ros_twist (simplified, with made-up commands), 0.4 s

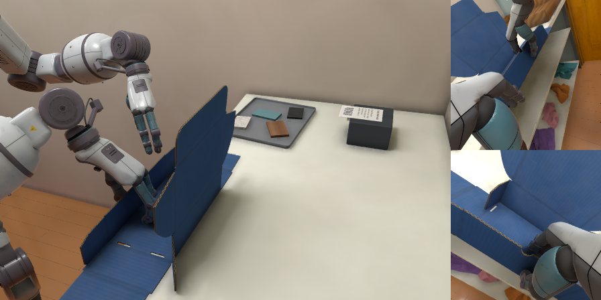R 467 348 831, -12 -6 -99, 88 45 -13, 43, tips 24 60 147, 30 131 153, 7 115 155. L 260 525 851, 0 -1 -100, -95 31 0, 119, tips 21 14 152, 30 -130 154, 6 -130 154. Base. Camera 1113 105 1370, -65 54 -53, 66 75 -5

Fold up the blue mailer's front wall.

right_twist: {linear: {x: -0.001, y: 0.000, z: -0.001}, angular: {x: 0.00, y: -0.01, z: -0.01}}
right_gripper: {position: 0.027}
right_thumb: {thumb_x: 0.000, thumb_y: 0.000, thumb_z: 0.000}
right_index: {index_x: 0.000, index_y: 0.000, index_z: 0.000}
right_middle: {middle_x: 0.000, middle_y: 0.000, middle_z: 0.000}
left_twist: {linear: {x: 0.124, y: 0.049, z: -0.032}, angular: {x: 0.00, y: 0.00, z: 0.00}}
left_gripper: {position: 0.119}
left_thumb: {thumb_x: 0.000, thumb_y: 0.000, thumb_z: 0.000}
left_index: {index_x: 0.000, index_y: 0.000, index_z: 0.000}
left_middle: {middle_x: 0.000, middle_y: 0.000, middle_z: 0.000}
cmd_vel: {linear: {x: 0.000, y: 0.000}, angular: {z: 0.000}}
